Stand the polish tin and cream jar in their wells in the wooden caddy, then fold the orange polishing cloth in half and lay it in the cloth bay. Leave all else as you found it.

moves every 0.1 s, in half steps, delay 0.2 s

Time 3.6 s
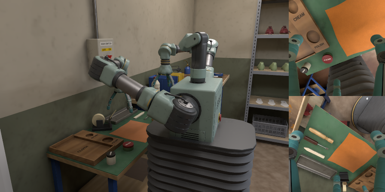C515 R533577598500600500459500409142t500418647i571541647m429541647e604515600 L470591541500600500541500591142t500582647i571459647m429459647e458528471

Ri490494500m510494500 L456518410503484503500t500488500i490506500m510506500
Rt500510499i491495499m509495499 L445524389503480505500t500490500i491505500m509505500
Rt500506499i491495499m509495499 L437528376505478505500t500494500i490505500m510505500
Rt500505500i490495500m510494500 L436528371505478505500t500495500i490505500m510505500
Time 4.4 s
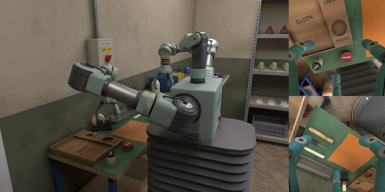C515 R533577597500600500459500409098t500438646i547527647m453527647e604515600 L452599509495600504522497598100t500562647i549472647m451472647e445532437

Rt500509500i496497500m504497500 L434528371505478505500t500491500i496502500m504502500
Rt500509500i497498500m504498500 L434528371505476507500t500491500i496502500m504502500
Rt500508500m502499500 L436528373503476507500t500492500i497502500
Rt500501500i494497499m506497499 L437528376503478505500t500497500i499501500m501501500
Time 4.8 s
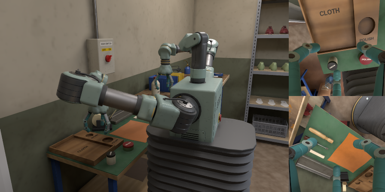C515 R533577597500600500459500409079t500449646i540523647m460523647e604515600 L441604488492599506510495599081t500551647i541476647m459477647e445536415

Rt500509499i485491497m515491497 L445524389503482505500t500495499i490506498m510506498
Rt500503500i497498500m503498500 L455520408503484503500t500497500i499501500m501501500
Ri505503501m495503501 L472512441t500492499i492505499m508504499
Lt500499500i504498500m496498500
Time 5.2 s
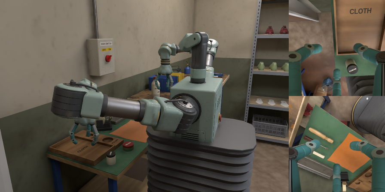C515 R533577597500600500459500409059t500457646i530517645m470517645e604515600 L431608470489599507498493600067t500545647i534480646m465480646e448541397

L496500491500498502500m497498500
hold
hold
L502498498
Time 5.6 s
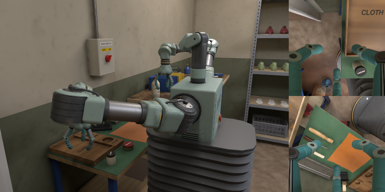C515 R533577597500600500459500409072t500456646i538522647m462522647e604515600 L429609467488599507496493600069t500544646i537479646m463479646e450542394

hold
hold
R503494497 L503496497
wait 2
R503496497
